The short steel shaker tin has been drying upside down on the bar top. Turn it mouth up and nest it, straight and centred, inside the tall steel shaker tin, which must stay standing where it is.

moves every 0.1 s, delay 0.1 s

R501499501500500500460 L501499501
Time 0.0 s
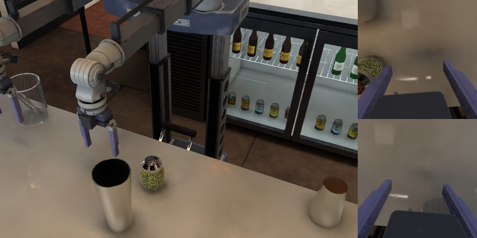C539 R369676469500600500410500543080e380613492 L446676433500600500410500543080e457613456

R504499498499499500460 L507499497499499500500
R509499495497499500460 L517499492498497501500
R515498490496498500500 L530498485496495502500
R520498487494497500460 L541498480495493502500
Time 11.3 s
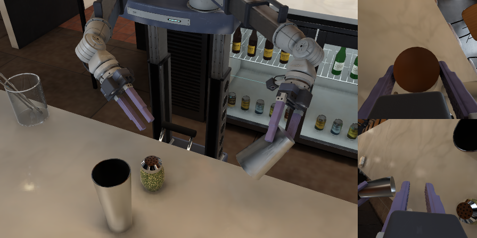C539 R483642420563546437442581502024e445612485 L554649410459558429437426476064e571612479

R524474492499499484500 L474471507494502518500
R522473493499499484500 L476469507494502518500
R521472493499500484500 L478467507494501518500
R519472494499500484500 L481466508494501518500
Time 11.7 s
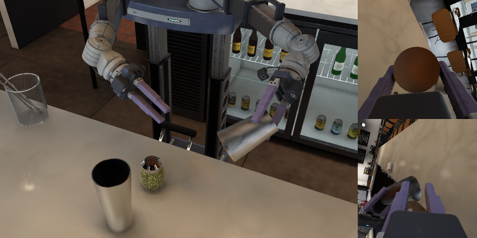C539 R493632417572530437462592500024e449612481 L544637413445539426458411484064e570612483

R518471494499500484500 L482464509493502518500
R516472493499499484500 L485464509493502518500
R515473494500499485500 L487464508494502517500
R512476495500500486500 L491468507494502515500
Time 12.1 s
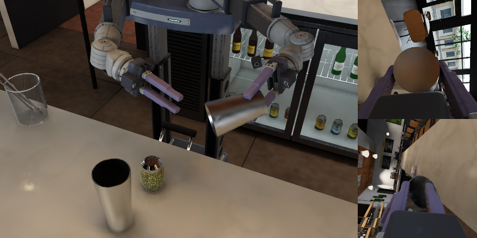C539 R501621413577513438483599500024e453612477 L538624416436517425482402493064e569612487

R509479497500500488500 L493472506495502512500
R506484498500500492500 L495478505496501509500
R503489499499500494500 L497485504497501507500
R501493500 L498491503
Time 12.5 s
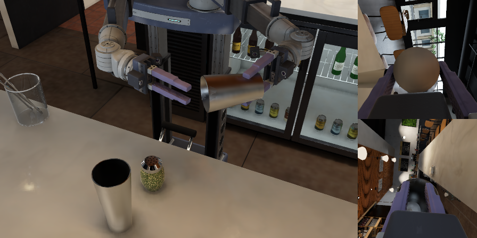C539 R505614411578502438498600500024e455613476 L535614418433502426498400499064e568613488

R499496500500500499500
R499497501
hold
hold
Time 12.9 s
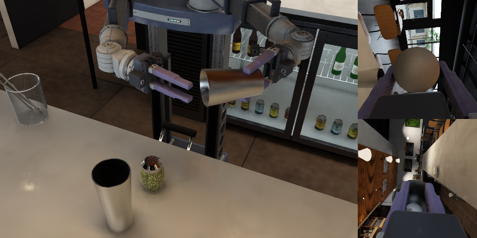C539 R506613411578500438500600500024e456612475 L535613418432500426500400500064e568612488

hold
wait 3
R504498502
R511498503
R517498505
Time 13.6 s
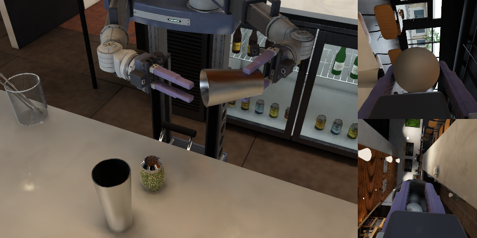C539 R508613411578500438500600500024e457612476 L535613418433500426500400500064e568612488

R520499506
R518499505
R514499504500499500508
R510498503
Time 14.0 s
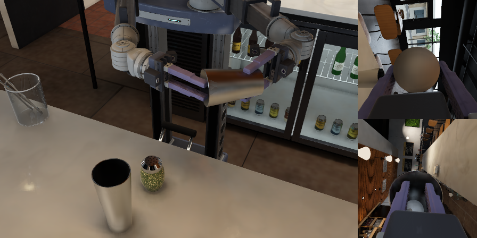C539 R516613413579500438499600500024e464612477 L535613418433500426500400500064e568612488

R505498503499500500534
R502499502
R501499502500500500500
hold
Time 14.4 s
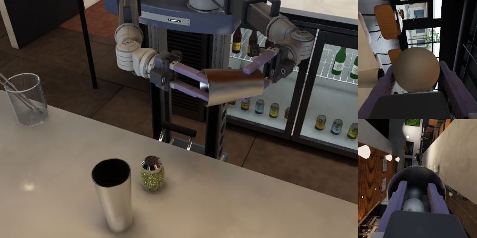C539 R518613413579500438499600500040e466612477 L535613418433500426500400500064e568612488

hold
hold
R499499502
hold
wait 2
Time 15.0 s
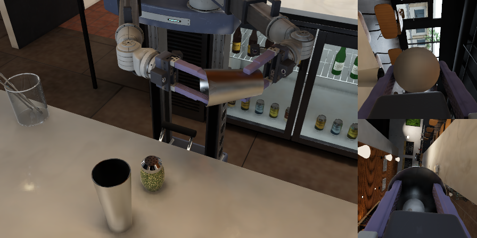C539 R518613413578500438499600499049e466612477 L535613418432500426500400499064e569612488

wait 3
R497499502 L497497501499499500515
hold
R496499502 L496497501
R496499502 L496497501
hold
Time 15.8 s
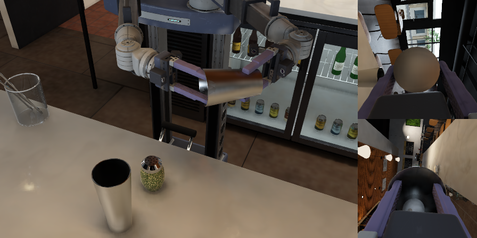C539 R517613413579500438499600499049e465612477 L535613418433500426500400499072e567612488

R497499501 L497498502
R497498501 L497498502
R497498502 L498498503
L506498506
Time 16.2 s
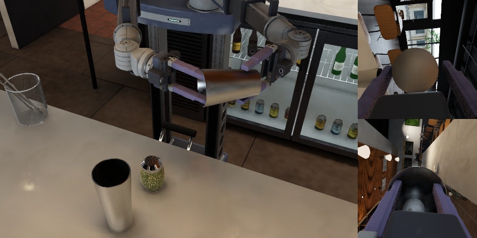C539 R516613413579501438499600500049e464612477 L534613418433500426500400500079e567612488

R498499501 L517499512
R496501500500502501500 L529499518
R493504498499503504500 L535501522500499498500
R489508496498506507500 L534512522503497493500
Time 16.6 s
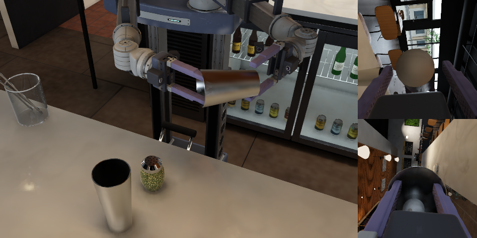C539 R515614413577503437496600500049e464612478 L545613424433501425499400500079e576612494

R483512493498508509500 L527524519506495489500
R478514493498510512500 L520531515508495486500
R474515492497511514500 L516533513508496484500
R474514493496511515500 L515533511508497484500
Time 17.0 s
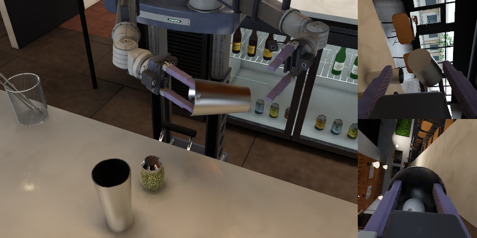C539 R508620410568511428482598498049e463612481 L554623430439517423484402491079e580612501

R473513494496510515500 L516533510508497484500
R472511495495510515500 L517532510508497484500
R471509497495510516500 L517530510508497484500
R471507499495509516500 L518529511508496484500
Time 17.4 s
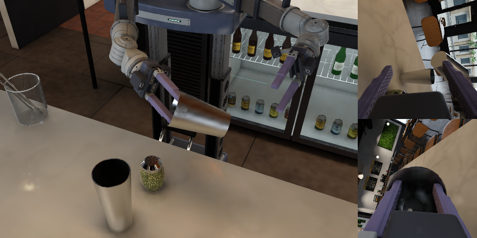C539 R495626407551521417456590496049e461612484 L562639435450541424460411478079e581612504

R472505500494508516500 L520528511508496483500
R473503501494507516500 L522526512507497483500
R473502502494506517500 L523524512507497483500
R474501503494506517500 L524521512507497484500
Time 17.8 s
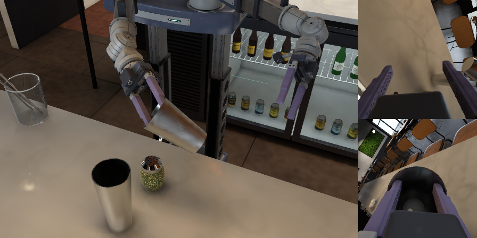C539 R486628407538524411438578495049e460612488 L570648438464557426444424468079e580612507

R475500504494505517500 L524519513507497483500
R476499505494504517500 L525517513506497483500
R476498506494504518500 L525514512506497484500
R478497507494504518500 L522511510505497486500
